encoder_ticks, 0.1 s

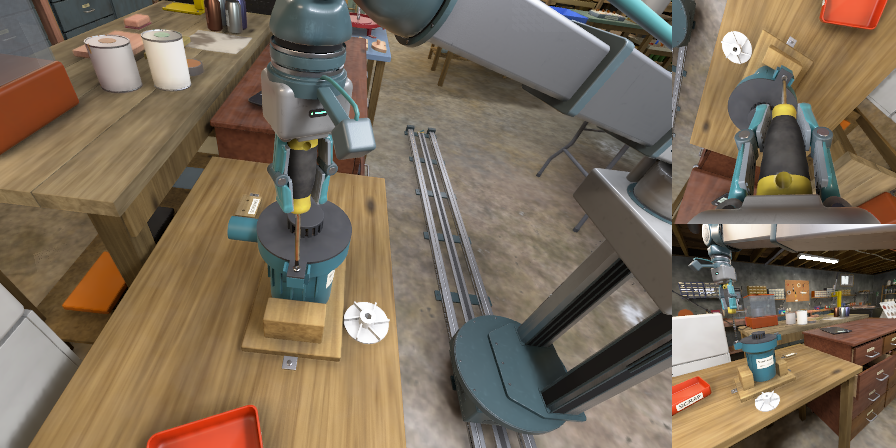R joints -19 106 185 186 0 -106 78, 804 263 369, 0 0 -100, 86 51 0, 32. Torso joints 674. Base. Camera 777 561 607, -4 -73 -69, -99 -5 11
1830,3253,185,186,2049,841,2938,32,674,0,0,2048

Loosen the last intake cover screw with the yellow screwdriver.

1830,3250,186,187,2050,845,3217,23,674,0,0,2048
